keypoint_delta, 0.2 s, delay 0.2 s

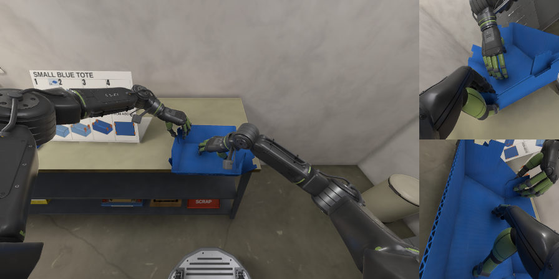R 22 512 382, 6 99 14, -90 -1 44, 96, tips 14 -22 117, 21 115 118, 3 117 118, -12 117 116, -28 114 96. L -117 446 454, 17 99 -2, -98 17 4, 17, tips 15 -20 124, 21 -52 125, 4 -51 125, -12 -62 122, -28 -67 109. Base. Head 0 46. Camera 520, 0 72 70, 100 0 0

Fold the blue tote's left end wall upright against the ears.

R502510500499500499499499498t501510504i500499501m501497501r500499500l500500500 L500501501518496498484502500t503463488i499519491m501512495r500515500l501518500 B500500500
